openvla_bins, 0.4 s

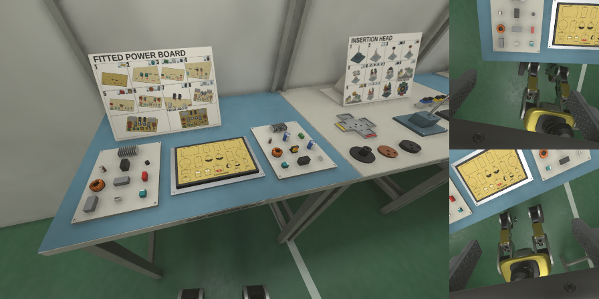R 84 -227 161, 0 70 72, 100 -3 3, 110. L -269 -199 147, 0 70 72, 100 -3 3, 110. Base. Head -2 46. Camera 430, 0 -70 -72

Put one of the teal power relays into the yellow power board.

128 128 128 128 128 128 255 128 128 128 128 128 128 255 169 131 154 128 128
